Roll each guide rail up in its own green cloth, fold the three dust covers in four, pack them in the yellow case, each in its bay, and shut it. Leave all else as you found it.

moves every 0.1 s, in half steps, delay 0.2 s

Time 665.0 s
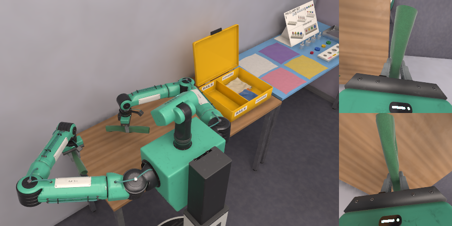C542 R442836588499600500488500401020e529786621 L379829527500600499416500446026e366764435

R543480507500528500500 L540490518500498500500
R543482507500528500500 L541490520500498500500
R543482510500528500500 L538492519500498500500
R542484508500528500500 L538494519500496500500
R542484508498530501500 L537494518
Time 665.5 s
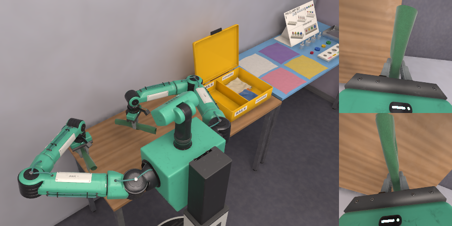C542 R454832590499600500462500408020e540785624 L389829532500600500417500444026e366762443

R542486508498528501500 L536494516500498500500
R542486508500526500500 L534494518500498500500
R541488507500524500500e534492505 L534494518e503486537
R538488507500522500500e537492505 L533494516501498502500
R538488507499522498500e532496503 L530492516501496502500
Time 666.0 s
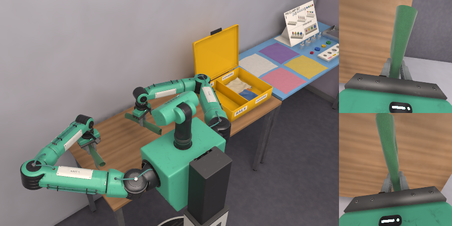C542 R464830593499600500439499421020e551784626 L398829538500600500418500442026e366759452

R538488507499522498500e531498502 L530494516
R536490508500522500500e534498502 L531494518500498500500
R536492508500522500500e533498501 L530496516500498500500
R534492508500522500500e530498500 L527494516
R521494503e518496500 L518494508
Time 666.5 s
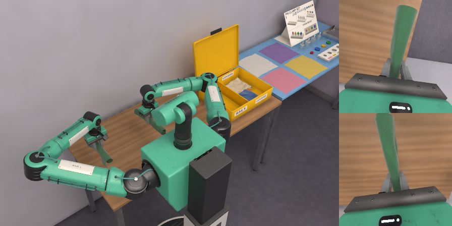C542 R474828595500600499423499436020e561783627 L406829543500600500420500440026e367757460

hold
hold
hold
R502494499501502502500
hold
